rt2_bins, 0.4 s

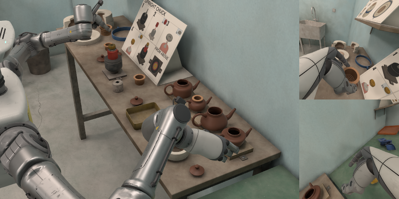R 611 -401 1033, 66 35 -67, 48 -88 1, 37, tips 13 14 134, 16 87 136, 7 47 80, -11 43 71. L 585 550 1048, 69 14 -71, 19 -98 -1, 36, tips 13 -14 134, 16 -84 136, 7 -48 68, -11 -47 60. Base. Camera 81 -1075 1766, 34 76 -56, 91 -42 -3

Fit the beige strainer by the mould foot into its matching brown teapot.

0 128 128 128 128 128 128 163 128 128 128 128 128 128 128 128 128 128 128 128 146 58 157 129 131 90 205 128 128 128 128 128 128 128 128 128 128 128 128 128 128 128
